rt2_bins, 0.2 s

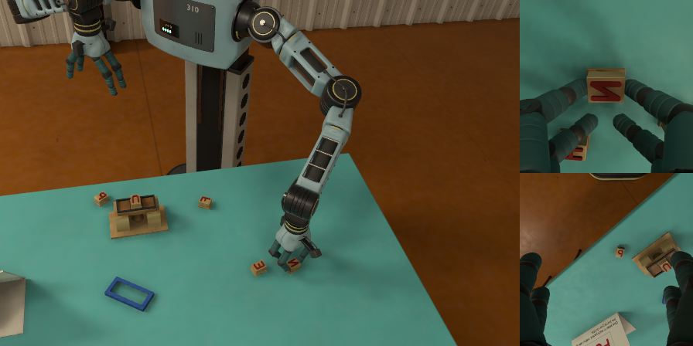R 403 -79 339, 0 0 -100, 0 100 0, 112, tips 19 -66 131, 19 66 131, -19 66 131, -19 -66 131. L 442 512 22, 0 0 -100, 88 -48 0, 28, tips 19 22 131, 19 -23 131, -19 -16 129, -19 14 129. Base. Camera 1229 687 1110, -67 -24 -70, -42 90 9

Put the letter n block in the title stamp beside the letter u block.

0 128 128 128 128 128 128 0 128 128 128 128 128 128 128 128 128 128 128 128 129 121 144 128 126 109 225 128 129 129 128 127 128 128 127 128 128 129 128 128 128 128
